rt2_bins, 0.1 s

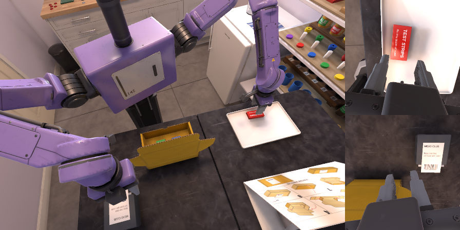R 472 -220 295, 17 -2 -98, -16 -99 0, 28. L 433 420 95, 7 14 -99, 88 -47 0, 46. Base. Camera 591 -117 760, -46 23 -85, 55 83 -7

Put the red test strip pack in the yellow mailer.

0 128 128 128 128 128 128 180 128 128 128 128 128 128 130 128 128 128
